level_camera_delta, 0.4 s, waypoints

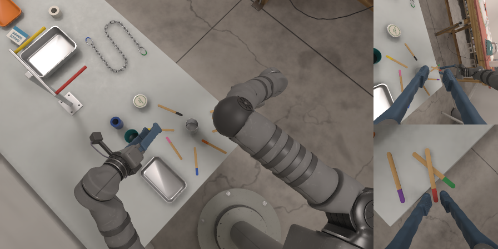R 204 1078 316, -32 94 -6, -19 0 98, 19. L -109 800 157, 41 62 67, 74 -66 16, 32. Camera 1881, 0 98 22, 100 0 0

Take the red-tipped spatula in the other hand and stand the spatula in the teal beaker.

R500501500500500500481
